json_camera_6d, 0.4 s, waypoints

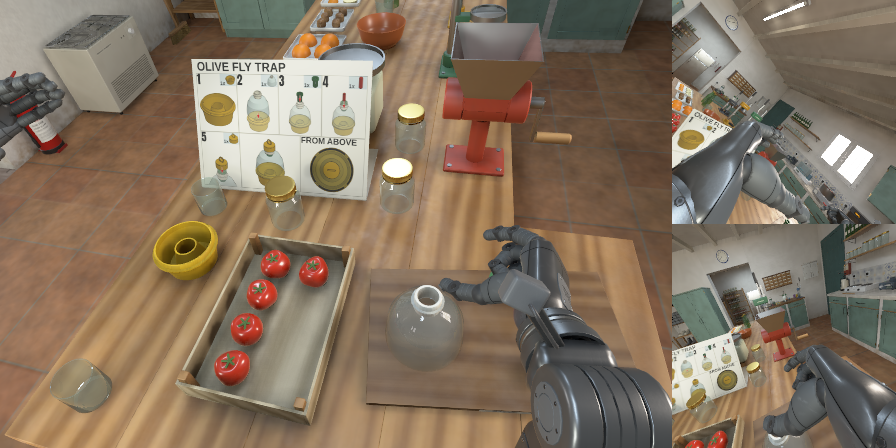R 163 43 496, -45 -7 89, 69 -66 29, 49, tips 15 3 124, 15 90 126, 7 44 74, -10 40 67, -21 39 59. L -423 -145 554, 94 12 -33, -24 90 -35, 96, tips 15 12 123, 21 -106 124, 4 -106 125, -13 -107 122, -28 -104 102. Camera 681, -10 -67 -74
{"right": {"position": [0.163, 0.043, 0.496], "rotation": [-0.569, -0.746, -0.345, 0.690, -0.662, 0.293], "gripper": 0.049, "thumb": [0.015, 0.003, 0.124], "index": [0.015, 0.090, 0.126], "middle": [0.007, 0.044, 0.074], "ring": [-0.010, 0.040, 0.067], "little": [-0.021, 0.039, 0.059]}, "left": {"position": [-0.423, -0.145, 0.554], "rotation": [-0.251, -0.408, -0.878, -0.241, 0.905, -0.351], "gripper": 0.096, "thumb": [0.015, 0.012, 0.123], "index": [0.021, -0.106, 0.124], "middle": [0.004, -0.106, 0.125], "ring": [-0.013, -0.107, 0.122], "little": [-0.028, -0.104, 0.102]}}

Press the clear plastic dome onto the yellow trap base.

{"right": {"position": [0.170, 0.079, 0.552], "rotation": [-0.624, -0.743, -0.244, 0.602, -0.655, 0.456], "gripper": 0.049, "thumb": [0.015, 0.003, 0.124], "index": [0.015, 0.090, 0.125], "middle": [0.006, 0.043, 0.075], "ring": [-0.010, 0.040, 0.066], "little": [-0.022, 0.039, 0.060]}, "left": {"position": [-0.423, -0.145, 0.554], "rotation": [-0.253, -0.405, -0.879, -0.239, 0.906, -0.349], "gripper": 0.096, "thumb": [0.015, 0.012, 0.123], "index": [0.021, -0.106, 0.124], "middle": [0.004, -0.106, 0.125], "ring": [-0.013, -0.107, 0.122], "little": [-0.028, -0.104, 0.102]}}
